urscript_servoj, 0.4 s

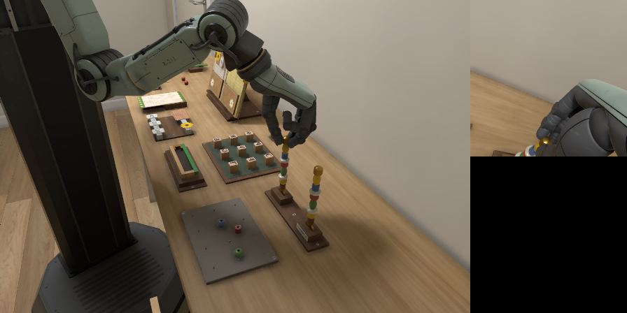R joints -21 15 105 18 -87 -25, 571 271 172, 0 0 -100, 63 77 0, 5, tips 19 43 148, 30 68 151, 9 67 150, -14 50 75. Torso joints 728. Camera 979 -216 528, -64 55 -54, 65 76 0
servoj([-0.3618, 0.2695, 1.8353, 0.3092, -1.5258, -0.4444])
rq_move(243)
set_thumb([0.019, 0.043, 0.148])
set_index([0.030, 0.068, 0.151])
set_middle([0.009, 0.067, 0.150])
set_ring([-0.014, 0.050, 0.075])
set_torso([0.728])

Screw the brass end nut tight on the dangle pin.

servoj([-0.3619, 0.2691, 1.8362, 0.3087, -1.5264, -0.4440])
rq_move(248)
set_thumb([0.027, 0.043, 0.148])
set_index([0.027, 0.073, 0.150])
set_middle([0.004, 0.063, 0.149])
